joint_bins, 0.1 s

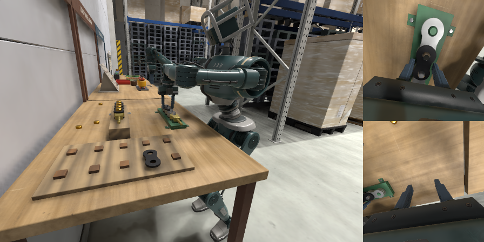R joints 130 96 -103 117 -81 115 34, 301 -451 163, 1 1 -100, -19 -98 -1, 55. L joints 91 -8 -88 95 -89 92 5, 305 -132 60, -1 0 -100, -99 13 1, 45. Torso joints 329. Base. Camera 674 741 307, -44 -83 -33, -89 46 4

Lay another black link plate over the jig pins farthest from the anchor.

128 128 128 128 128 128 128 129 128 128 128 128 128 128 128 113 128 128 128 128
